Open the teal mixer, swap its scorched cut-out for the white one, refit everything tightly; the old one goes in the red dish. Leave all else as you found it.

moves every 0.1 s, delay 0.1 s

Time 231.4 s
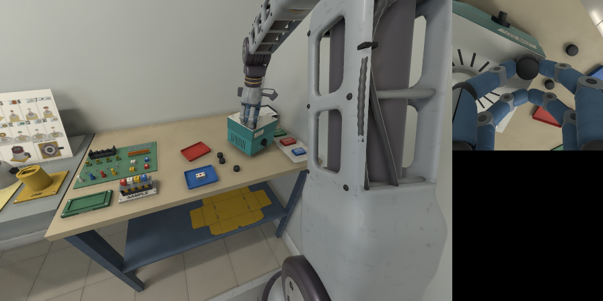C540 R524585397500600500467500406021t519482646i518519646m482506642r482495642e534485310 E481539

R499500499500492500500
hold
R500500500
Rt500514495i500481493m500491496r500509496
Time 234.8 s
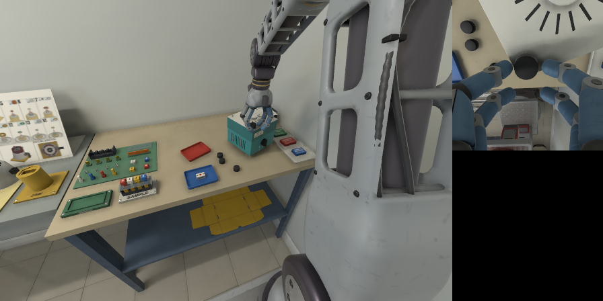C540 R530585391500600500595500531032t519476646i518524647m482523646r482477646e536482305 E481539

R500501500499497500500t500505500i500495500r500504500
R500500500500495500500t500499500i500495500m500496500r500504500
R502499501500484500500t500498500i500500499m500496501r500504501
R504500503500471500500m500496501
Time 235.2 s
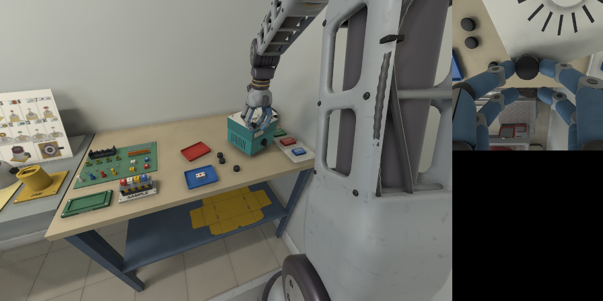C540 R530585391500600500594500535025t518479647i518520647m482519646r482481646e536482305 E481539

R505500505500457501500t500501500i500498499m500500499r500500499
R506500506500447501500t500508497i500488496m500491496r500509496
R505500507500443500500t500515495i500479493m500483492r500517492
R503500508501442500500t500518493i500474489m500478490r500522490
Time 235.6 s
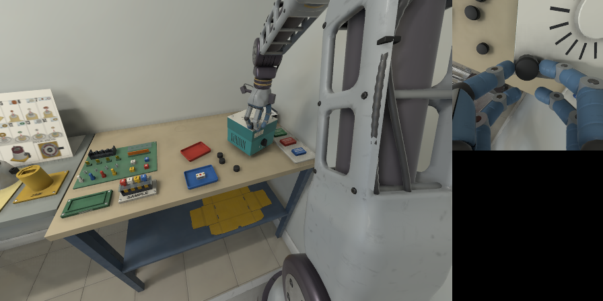C540 R532585393500600500558501581024t518479646i518520646m482515645r482485645e537483307 E481539

R501500509501442500500m500485493r500515493
R500500509500442500500t500517493i500474489
R498500509500442500500t500518493
R496500508500442500500
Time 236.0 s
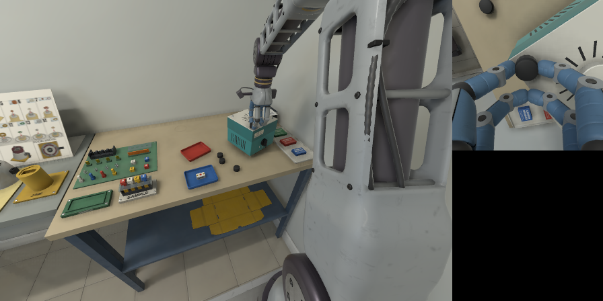C540 R533585397500600500477500597021t519481646i518518646m482506642r482495642e537484309 E481539

R495499507500443500500
R494499506500443500500
R492499504501442500500
R491498503501442500500
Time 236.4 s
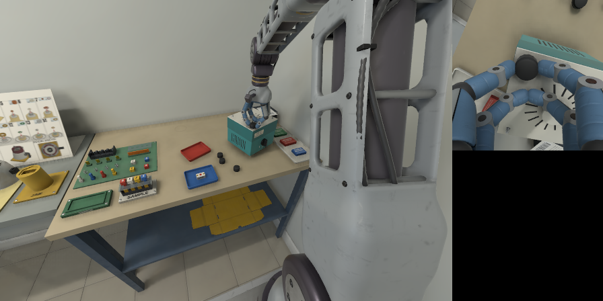C540 R531585399500600499412500547021t519481646i518518646m482506642r482495642e536486312 E481539

R491498501500442500500
R492498500500443500500
R493499498500451500500
R495499498500463500500
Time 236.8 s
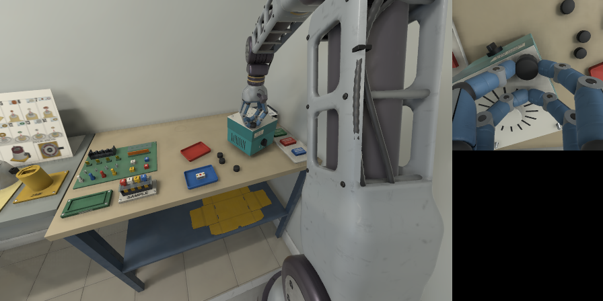C540 R527585400500600499407500464021t519481646i518518646m482506642r482495642e535486312 E481539

R497499499500479501500
R498500500501492501500
hold
hold
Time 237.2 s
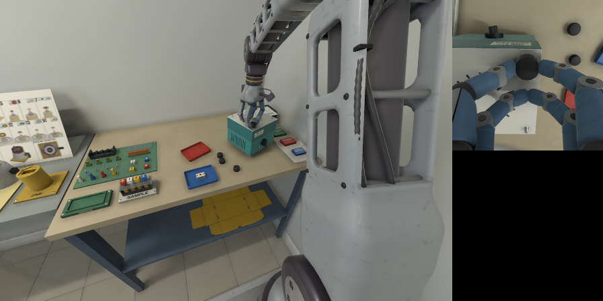C540 R526585399500600500426499433021t519481646i518519646m482506642r482495642e534485311 E481539

R500491501
R500483501
R500484500500501500500
R500491499500504500500
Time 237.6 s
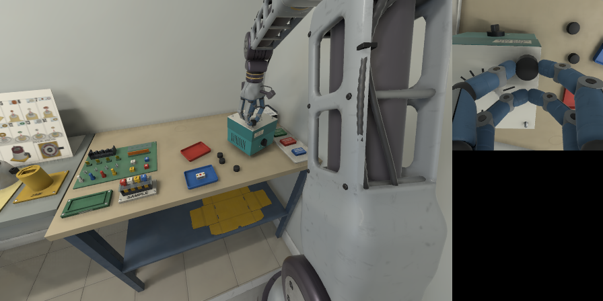C540 R526581399500600500426500433021t519481646i518519646m482506642r482495642e535485310 E481539

R500495495500517500500
R500498489499532500500
R500500482499544500500
R500501475500551500500
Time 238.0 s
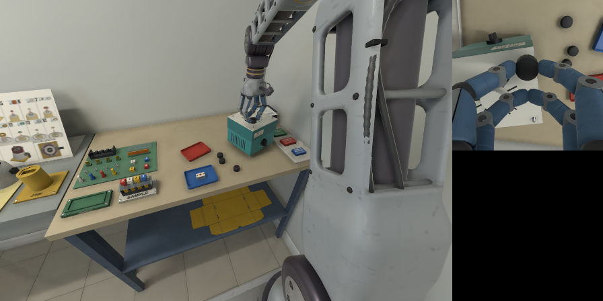C540 R526578397500600500411500454021t519481646i518519646m482506642r482495642e535483308 E481539

R500500470500554499500
R500500466499555500500t500516494i501474489
R500500465500555500500i501474489
R500500465500555500500i501474489
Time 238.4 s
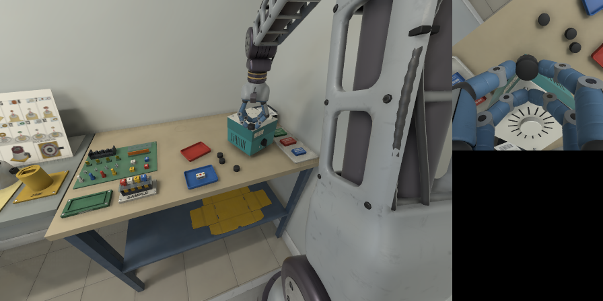C540 R525579384500600500404500530021t519481646i518518646m482506642r482495642e535479297 E481539

R500500467499555500500t499517493i501474489
R500501470499556500500i501475489
R500506476499556500500i501475489
R500515482500555500500i501475489
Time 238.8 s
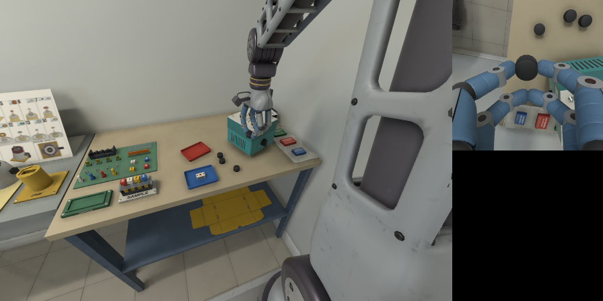C540 R525579370500600500457500590021t518481646i518518646m482506642r482495642e536475285 E481539

R500532489500555500500i501475489
R500547495500555500500i501475489
R500556498499554500500i501475489
R500557499500551500500
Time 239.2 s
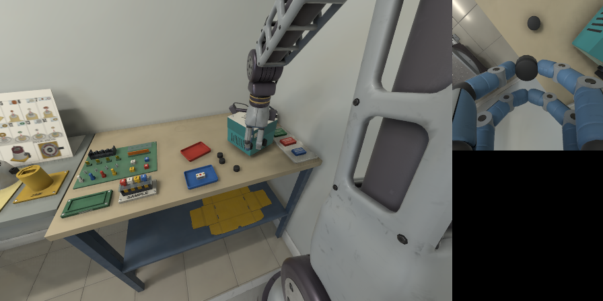C540 R525592365500600500536500593021t518481646i518518646m482506642r482495642e536475287 E481539

R500553500500539500500
R500546500500524500500
R500537500501512500500
R500529500
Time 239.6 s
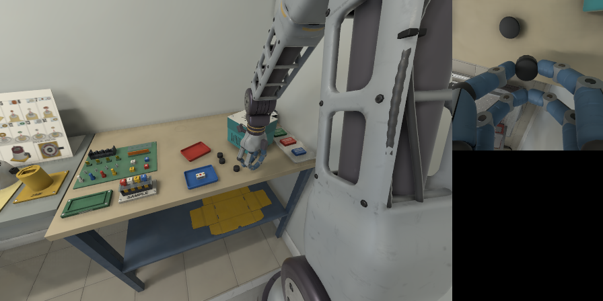C540 R525614365500600499581501558021t518481646i518518646m482506642r482495642e534481302 E481539

R500519499
R500511500
hold
R500501500
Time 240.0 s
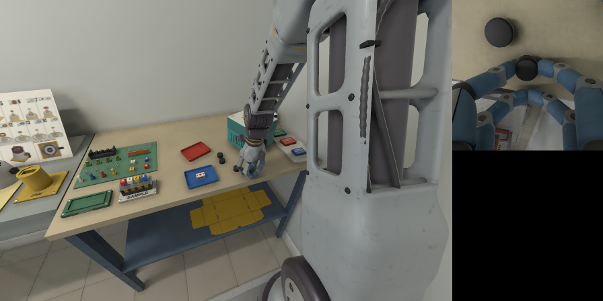C540 R525624365500600500583500555021t518481646i518518646m482506642r482495642e533484309 E481539

hold
hold
Rt501513495i500480492m500491496r500509496
R500500500499499500500t500505499i500493498m500497499r500503499
Rt500499500i500500501m500501500r500499500
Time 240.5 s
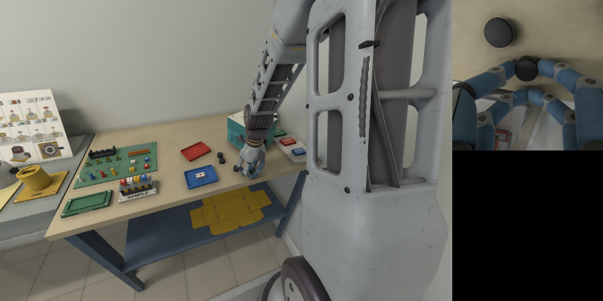C540 R525624365500600500583500555022t518480647i518518646m482506642r482494642e533484309 E481539

Ri500501500
R500501500
Rt500500499i500500499m500501500r500499500
Rt500497500i500502500m500503500r500497500
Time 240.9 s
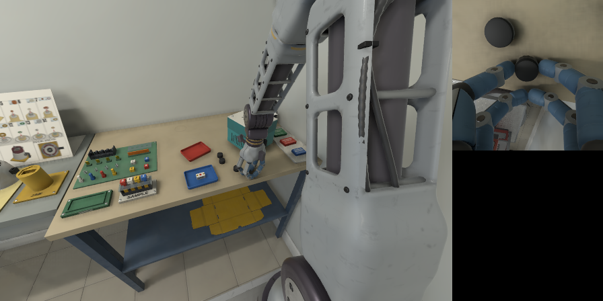C540 R525624365500600500583500556025t518479647i518520647m482508642r482493642e533484309 E481539

Rt500493500i500507500m500511502r500489502
Rt500491500i500509500m500516503r500484503
Rt500495500i500506500m500515503r500485503
Rt500502500i500501500m500508502r500491502
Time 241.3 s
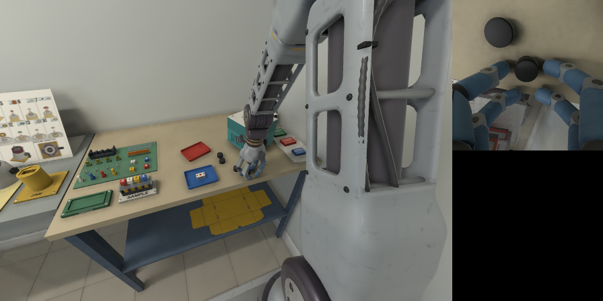C540 R525624365500600499583500556040t518471647i518527647m482519644r482481644e533484309 E481539

R500493500t501502500i500499500m500505501r500494501
R500484500500499500500m500503501r500497501
R500468500501488500500
R500454500500473500500
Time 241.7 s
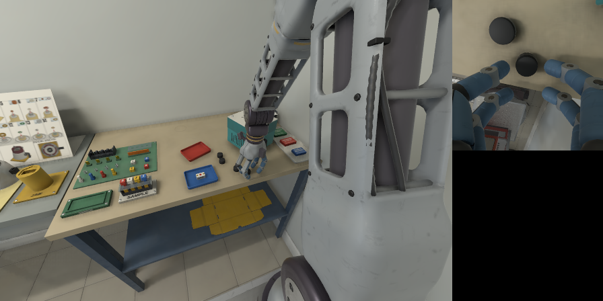C540 R525619365500600500581500558038t519472647i518527647m482526646r482474646e533483307 E481539

R500445500500460500500i500501500r500499500
R500443501500451500500
R501444506500447500500
R501447514499446500500
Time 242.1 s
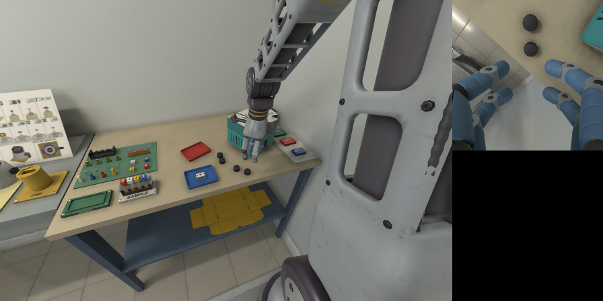C540 R525595365500600501532500595039t519472647i518528647m482527646r482473646e535476291 E481539

R502460527499447500500
R504475540500447500500
R505490548500446500500m500501500
R505497550500446500500
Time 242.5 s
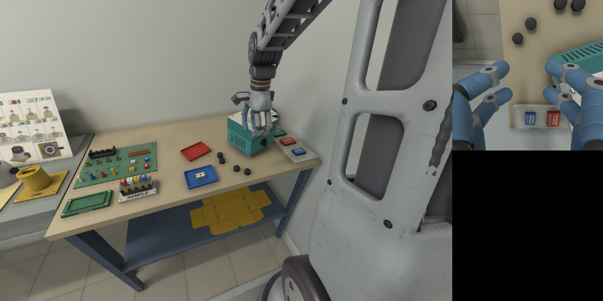C540 R527580378500600500455500589039t519472647i518528647m482527646r482472646e536476290 E481539

R504501551500446500500
R505500551501446500500
R505500551501447500500
R504500549501447500500
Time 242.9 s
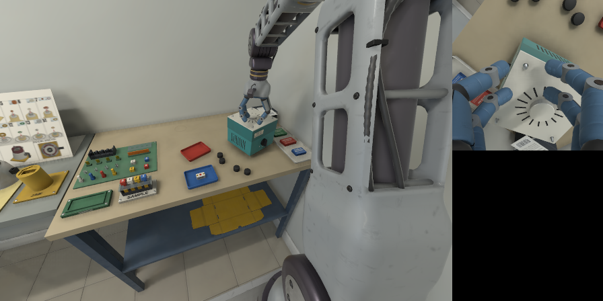C540 R529580400500600500404500529039t519472647i518528647m482528646r482472646e536484308 E481539

R503501542501446500500
R503500533501447500500
R502500520500457500500
R501501509500470500500
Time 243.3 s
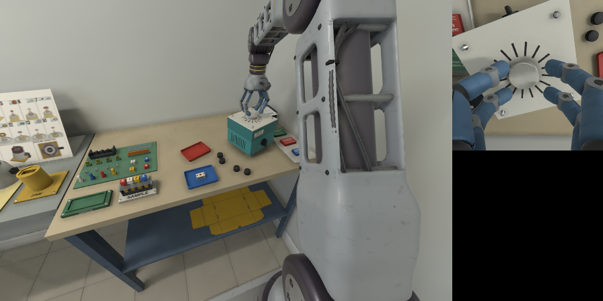C540 R530580416500600500411500454039t519472647i518528647m482528646r482472646e536493323 E481539

R501500503501484500500
R500500501501494500500
hold
hold
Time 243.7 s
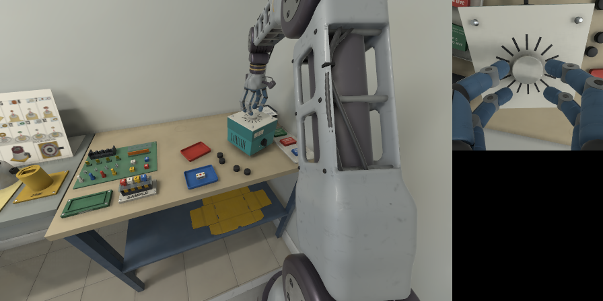C540 R531580418500600500423500437039t519472647i518528647m482528646r482472646e536495325 E481539

R501506499
R501512499
R501514499
R500513499
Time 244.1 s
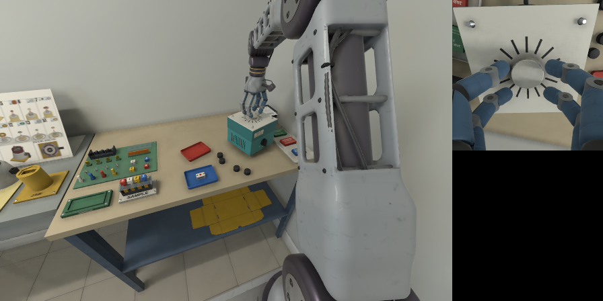C540 R531583418500600500422500437039t519472647i518528647m482528646r482472646e536495326 E481539

R500510499
R500506500
R500502501
hold
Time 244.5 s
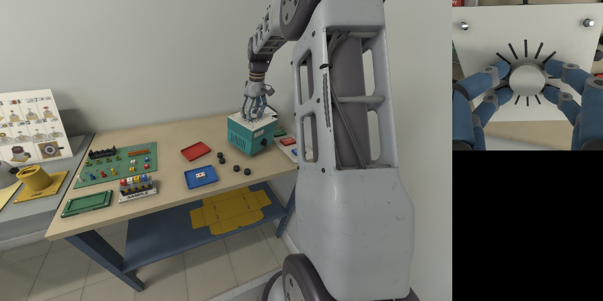C540 R531587417500600500422500437039t519472647i518528646m482528646r482472646e536496326 E481539

hold
Ri500499500
Rt500502500m500499500r500501500
Rt500505500i500495500m500495500r500505500
R500500500i500492500r500508500
Rt500505500i500496500r500504500
Rt500505500i500496500m500496500r500504500
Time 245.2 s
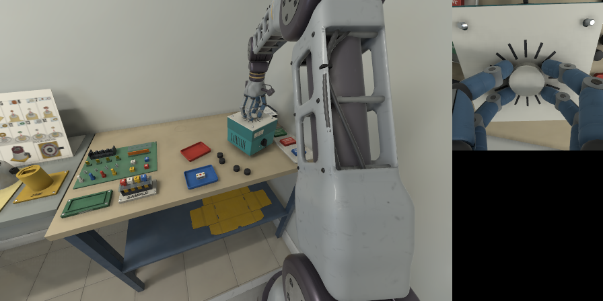C540 R531587418500600500422500437030t519477646i518523646m482524646r482477646e536496327 E481539

Rt500505500i500496500m500496500r500499500
Rt499500500i500500501m500499500
Rt500506497i500491497m500491497r500509497
Rt500513495i500483494m500483494r500518494
Ri500483493m500483494
hold
